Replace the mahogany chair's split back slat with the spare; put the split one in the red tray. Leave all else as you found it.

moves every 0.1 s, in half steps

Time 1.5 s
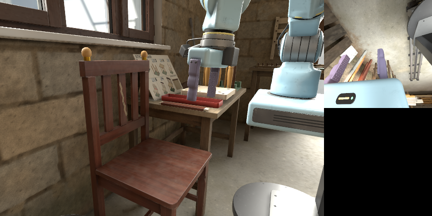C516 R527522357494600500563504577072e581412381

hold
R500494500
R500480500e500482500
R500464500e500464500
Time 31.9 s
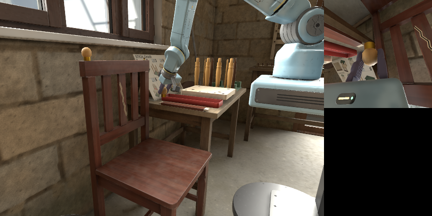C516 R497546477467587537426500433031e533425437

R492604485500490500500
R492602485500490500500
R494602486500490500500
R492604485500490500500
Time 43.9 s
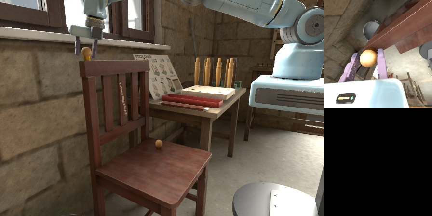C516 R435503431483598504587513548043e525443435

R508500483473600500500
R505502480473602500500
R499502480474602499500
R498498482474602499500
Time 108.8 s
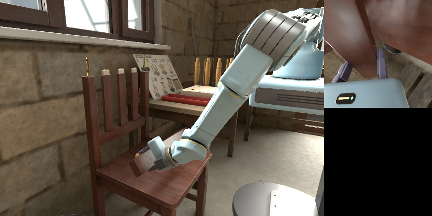C516 R489593402432562539552579466054e555492356

R472392523514500515500
R470392527513500512500
R470394527511500512500
R469392529511502512500
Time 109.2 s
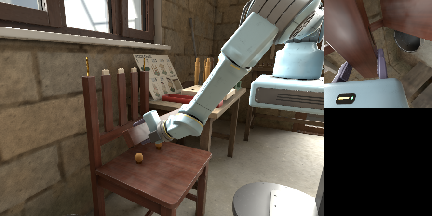C516 R482570407426552542543585471054e556479354

R470394527511502512500
R470392524511500512500
R469392526512500511500
R469392526512500511500e504442504
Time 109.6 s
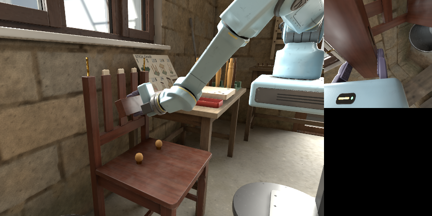C516 R475546413422542546535591477054e556465354

R470394524511500512500e502448507
R470392527512500513500e505448507
R469390526512500513500
R469394526511500512500
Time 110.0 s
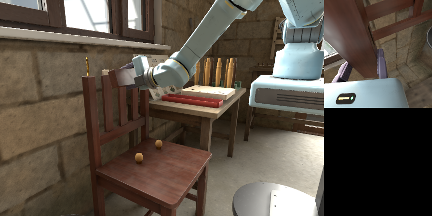C516 R468523418418530548525595483054e557453356

R463394529512500513500
R457404536512502513500
R443412543514500515500
R431432551514500515500
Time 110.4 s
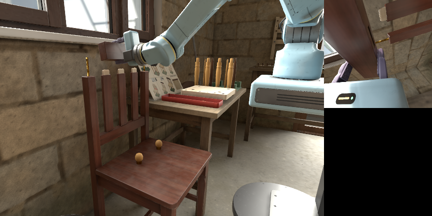C516 R457504426415518550515598490054e555446361

R420450557514500518500
R416472559515500516500e442550544
R417488560514500515500
R433500548511500512500
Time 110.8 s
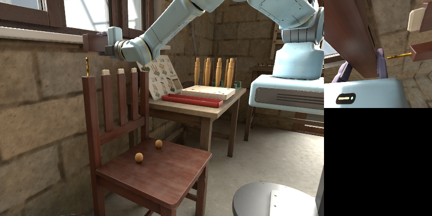C516 R439498439414504551503600497054e543455371

R454504531509500508500
R477502514
hold
hold
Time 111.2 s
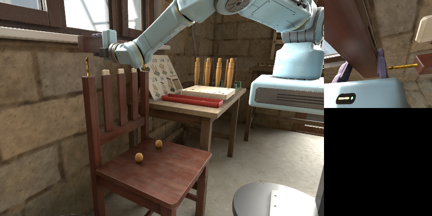C516 R435499442414500551500600500054e538461375

hold
R500500500504500498500
R500500500505500497500
hold
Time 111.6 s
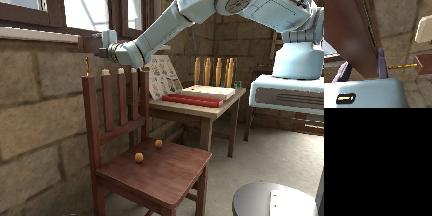C516 R435499442414500551500600501054e538461375

hold
R498504496
R497510492504496498500
R498512493
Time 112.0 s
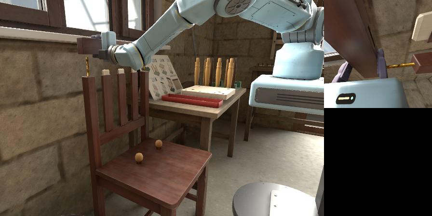C516 R434501441413500549501600501054e538462375

R500510500
R500508500
R500508500
R500508500
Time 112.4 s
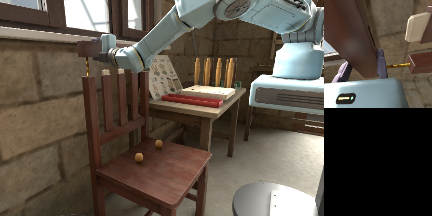C516 R434503441413500549500600501054e538464375

R500506500
R500506500
R501508501
R501510501
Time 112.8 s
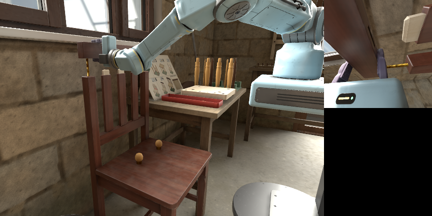C516 R434504441413499549500600501054e538465375

R500512500503500497500
R500510500
hold
hold
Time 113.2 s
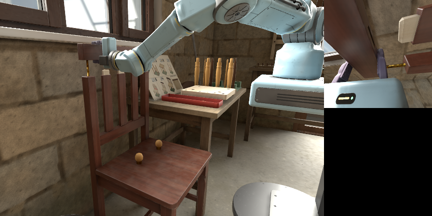C516 R434505441413500549500600500055e537466375

hold
R500510500
R500518500
R500526500501500499500
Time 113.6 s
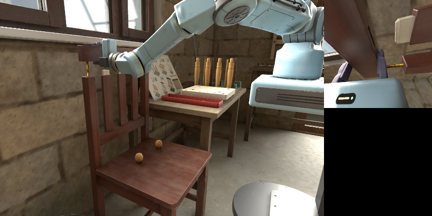C516 R434507441413499549500600501055e537468375

R500530500
R500532500
R500530500
R500528500
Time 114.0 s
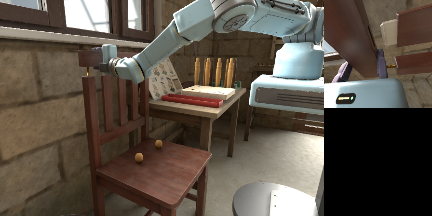C516 R434511441413499549500600501055e537471375

R500528500
R500526500
R500524500503500497500
R500518500
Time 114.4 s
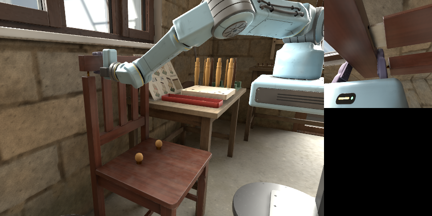C516 R434515441413499549499600501054e537475375

hold
hold
hold
R500508500
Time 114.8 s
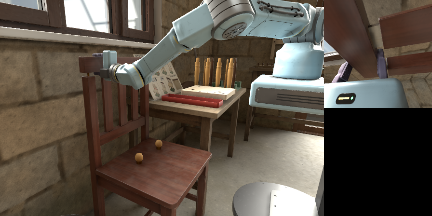C516 R434516441413500549500600500054e537475375

R500514500504500496500
R500520500
R500524500505500494500
R500528500
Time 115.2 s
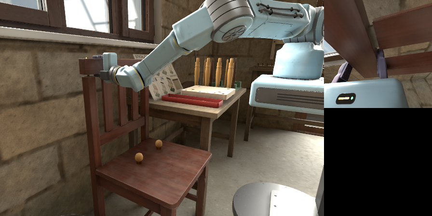C516 R434518441413500549499600500055e536477376

R500528500505500491500
R500528500504500493500
R500526500
R500526500501500496500
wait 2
R500516500503500497500
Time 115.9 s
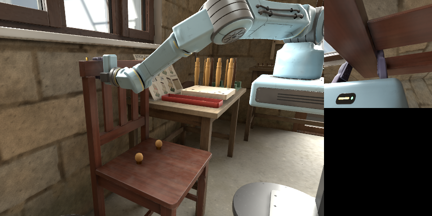C516 R434520441413500549501600500055e536478376

R500510500500500500510
R500508500500500500508
hold
hold
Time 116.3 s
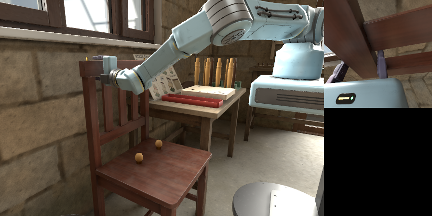C516 R434521441413501549501600500065e536479376

R501498499500500500507
R508502494
R519506488
R538506478
